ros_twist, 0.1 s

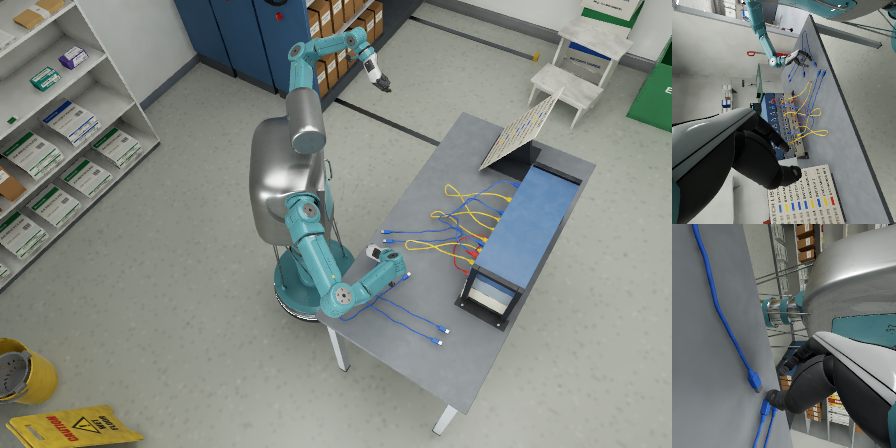R 332 -209 855, 30 53 -80, -87 49 0, 14, tips 15 26 124, 15 68 125, 6 43 74. L 412 348 1192, 64 1 -76, -1 100 0, 15, tips 15 -26 124, 15 -68 125, 6 -44 74. Base. Camera 260 -1094 2526, -5 52 -85, 100 -4 -9

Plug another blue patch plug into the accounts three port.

right_twist: {linear: {x: 0.011, y: -0.004, z: -0.089}, angular: {x: 0.15, y: -0.09, z: -0.17}}
right_gripper: {position: 0.014}
right_thumb: {thumb_x: 0.000, thumb_y: 0.000, thumb_z: 0.000}
right_index: {index_x: 0.000, index_y: 0.000, index_z: 0.000}
right_middle: {middle_x: 0.000, middle_y: 0.000, middle_z: 0.000}
left_twist: {linear: {x: 0.000, y: 0.000, z: 0.000}, angular: {x: 0.00, y: 0.00, z: 0.00}}
left_gripper: {position: 0.015}
left_thumb: {thumb_x: 0.000, thumb_y: 0.000, thumb_z: 0.000}
left_index: {index_x: 0.000, index_y: 0.000, index_z: 0.000}
left_middle: {middle_x: 0.000, middle_y: 0.000, middle_z: 0.000}
cmd_vel: {linear: {x: 0.000, y: 0.000}, angular: {z: 0.00}}
